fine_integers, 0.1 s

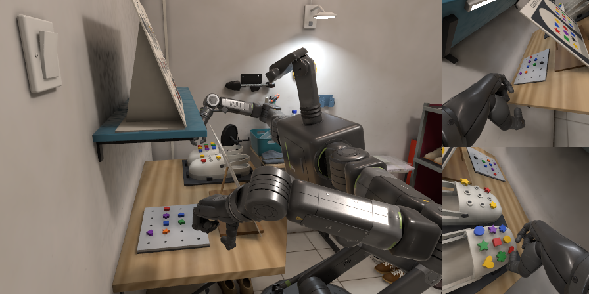R 399 -480 97, 4 3 -100, 78 62 5, 13, tips 17 27 106, 18 65 108, 7 44 67, -10 41 59, -22 41 54. L 468 328 130, 15 -23 -96, -50 82 -27, 23, tips 16 -20 106, 16 -73 107, 6 -44 74, -10 -40 66, -21 -39 59. Base. Camera 569 913 514, -19 -94 -29, -98 20 -1
39852,-48011,9745,13532,28076,702,1255,1730,2698,10609,1789,6496,10793,667,4409,6734,-993,4127,5933,-2190,4086,5408,46802,32792,13006,-8259,29195,-3981,2303,1649,-2040,10611,1649,-7329,10734,600,-4357,7379,-972,-4012,6606,-2096,-3908,5943,0,0,0

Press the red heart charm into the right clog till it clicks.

40841,-46949,9852,13508,28023,956,1423,1749,2607,10609,1707,6758,10791,667,4338,7171,-995,4130,6094,-2184,4087,5574,46797,32803,12999,-8263,29201,-4004,2317,1703,-1990,10613,1653,-7355,10732,602,-4375,7333,-977,-3982,6610,-2097,-3861,5978,18,2,0
